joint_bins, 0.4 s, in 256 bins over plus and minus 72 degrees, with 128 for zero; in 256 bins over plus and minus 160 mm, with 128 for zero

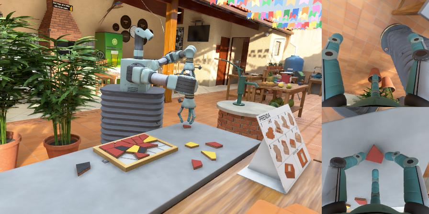R joints 87 40 -97 127 -128 102 -135, 383 -154 46, 0 0 -100, 98 18 0, 47, tips 0 -32 147, 28 16 147, -27 15 147. L joints 117 58 -93 119 -111 124 -56, 391 281 253, 0 -1 -100, 26 -97 1, 142, tips 0 82 147, 71 -41 147, -71 -41 147. Torso joints 307. Base. Camera 287 -1550 454, -5 97 -23, 100 7 6

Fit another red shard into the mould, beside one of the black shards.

124 128 126 127 124 125 129 85 128 128 128 128 128 128 128 128 128 128 128 128 128 128 128 128 255 128 128 128 128 128 128 128 128 128 128 128 128 128
